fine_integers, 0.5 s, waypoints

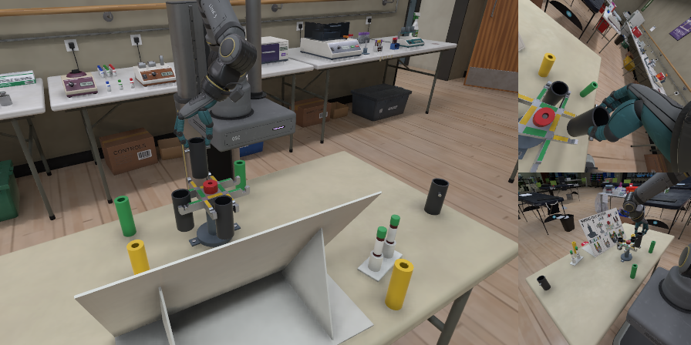R 352 -231 226, 0 0 -100, -39 -92 0, 32, tips 13 14 105, 18 60 106, 3 59 106. Base. Camera 1035 -455 542, -75 43 -49, 50 86 -1
35214,-23092,22581,-30772,6258,21,3248,1318,1434,10454,1796,5994,10552,334,5890,10551,0,0,0

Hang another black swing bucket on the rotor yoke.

35028,-23252,20087,-30725,6107,326,1778,1406,3250,10062,1691,4950,10241,409,5157,10362,12,-2,0
